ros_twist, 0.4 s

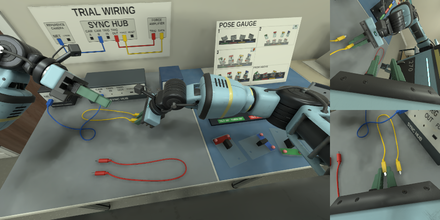R 500 53 35, 18 62 -76, 97 -23 5, 11. L 449 117 201, -32 -80 -52, -69 -18 70, 32. Base. Head -8 50. Camera 188 -10 460, 63 -9 -77, -14 -99 0

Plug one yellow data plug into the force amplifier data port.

right_twist: {linear: {x: -0.060, y: -0.008, z: 0.180}, angular: {x: 0.05, y: -0.87, z: 0.60}}
right_gripper: {position: 0.000}
left_twist: {linear: {x: -0.006, y: -0.025, z: -0.016}, angular: {x: 0.00, y: 0.00, z: 0.00}}
left_gripper: {position: 0.032}
cmd_vel: {linear: {x: 0.000, y: 0.000}, angular: {z: 0.000}}
head: {pan: 0.00, tilt: 0.00}
